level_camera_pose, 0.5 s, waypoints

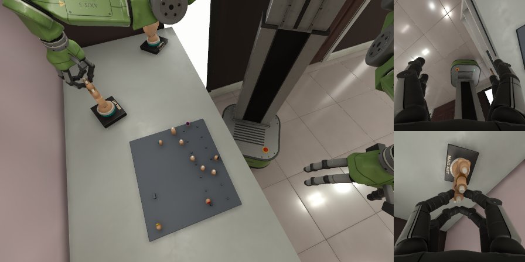R -405 458 462, -14 99 10, -56 0 -83, 11, tips 18 -14 146, 18 13 146, -18 5 143, -18 -6 143. L 360 471 108, 0 100 0, -97 0 24, 126, tips 18 74 147, 18 -74 147, -18 -74 147, -18 74 147. Base. Camera 638, -1 87 48, 100 1 0
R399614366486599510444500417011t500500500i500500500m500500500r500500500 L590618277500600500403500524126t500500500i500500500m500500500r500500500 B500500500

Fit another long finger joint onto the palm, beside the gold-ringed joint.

R399615366486598510444500417012t500499500i500501500m500501500r500499500
